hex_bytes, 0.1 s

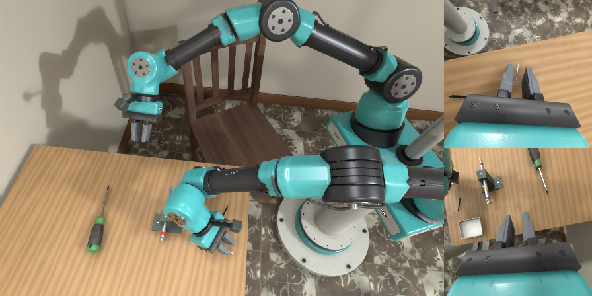R -199 652 458, -11 73 -68, -99 0 16, 18. L 50 790 191, 59 74 -32, -47 -1 -88, 20. Camera 824, 4 84 55, 100 -5 0

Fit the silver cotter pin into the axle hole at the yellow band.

800800800800800800CE57F57FF80C800800800CA5
